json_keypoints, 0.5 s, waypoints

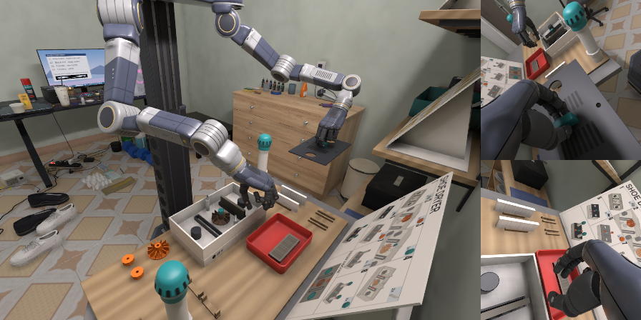R 566 -131 115, 9 0 -100, 66 75 6, 28, tips 15 25 124, 24 68 125, 7 68 125, -10 40 66, -21 39 59. L 541 296 162, 0 0 -100, 0 100 0, 9, tips 15 -35 124, 24 -59 125, 6 -59 125, -10 -41 59, -20 -38 54. Base. Camera 864 -536 529, -59 65 -48, 73 69 4
{"right": {"points": [555.1, -131.0, 234.2, 550.7, -149.0, 113.2, 582.2, -113.0, 116.2], "thumb": [14.9, 25.2, 124.3], "index": [23.8, 67.9, 125.2], "middle": [6.5, 68.4, 125.2], "ring": [-9.9, 40.0, 66.3], "little": [-21.5, 38.8, 59.5]}, "left": {"points": [540.9, 296.0, 282.1, 541.1, 310.2, 162.1, 541.2, 281.4, 162.1], "thumb": [15.3, -35.3, 124.4], "index": [24.0, -59.2, 125.2], "middle": [6.4, -59.0, 125.4], "ring": [-10.1, -40.9, 58.8], "little": [-20.4, -38.0, 54.2]}, "base": [0.0, 0.0, 0.000]}

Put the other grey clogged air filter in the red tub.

{"right": {"points": [489.0, -141.3, 227.4, 487.2, -164.8, 107.3, 492.8, -117.5, 107.4], "thumb": [15.0, 24.6, 124.3], "middle": [6.5, 68.0, 125.2], "ring": [-9.9, 39.9, 66.3], "little": [-21.3, 38.8, 59.4]}, "left": {"points": [540.8, 296.0, 282.9, 541.1, 305.8, 162.9, 541.2, 285.8, 163.0], "thumb": [17.0, -54.3, 117.9], "index": [22.4, -50.3, 122.1], "middle": [5.7, -49.2, 120.6], "ring": [-10.4, -41.3, 58.3], "little": [-20.1, -37.6, 54.4]}, "base": [0.1, -0.1, 0.000]}
